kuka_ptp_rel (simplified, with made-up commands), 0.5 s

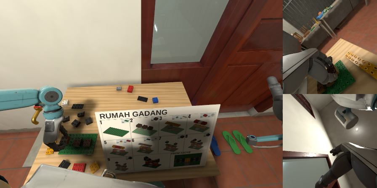R joints -11 15 23 141 -30 39 30, 376 -242 430, 90 22 38, -43 54 72, 96, tips 15 -12 123, 21 106 124, 4 106 125. L joints 83 78 -109 115 100 -86 -136, 245 384 61, 0 -1 -100, 98 18 0, 26, tips 15 -26 124, 21 -67 125, 4 -67 125. Torso joints 277. Base. Head 10 52. Camera 154 13 584, 61 10 -78, 17 -99 0

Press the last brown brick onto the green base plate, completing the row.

R: PTP_REL {A1 -0.07, A2 -0.03, A3 0.02, A4 0.10, A5 -0.01, A6 -0.01, A7 0.00}
L: PTP_REL {A1 -0.94, A2 0.02, A3 -0.43, A4 -0.82, A5 -0.96, A6 0.79, A7 -1.33}
L: GRIP(11.0)
